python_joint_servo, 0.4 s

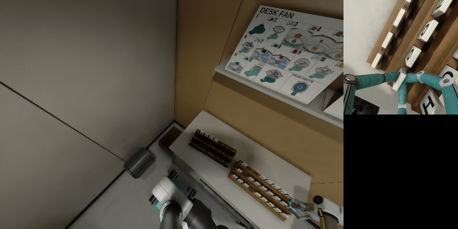R joints 67 73 -75 77 85 -80 3, 515 -644 96, 0 0 -100, 100 1 0, 4, tips 0 -10 199, 4 6 198, -4 6 197. Torso joints 434. Base. Camera 34 34 1128, 41 38 -83, 67 -74 -1
arm.servo_j([1.162, 1.270, -1.312, 1.336, 1.483, -1.404, 0.051])
arm.gripper.move(0.004)
arm.move_thumb(0.000, -0.010, 0.199)
arm.move_index(0.004, 0.006, 0.198)
arm.move_middle(-0.004, 0.006, 0.197)
torso.move(0.434)
base.move(0.000, 0.000, 0.000)

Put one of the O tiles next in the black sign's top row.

arm.servo_j([1.246, 1.294, -1.327, 1.376, 1.495, -1.474, 0.069])
arm.gripper.move(0.017)
arm.move_thumb(0.000, 0.010, 0.190)
arm.move_index(-0.013, -0.011, 0.187)
arm.move_middle(0.013, -0.011, 0.187)
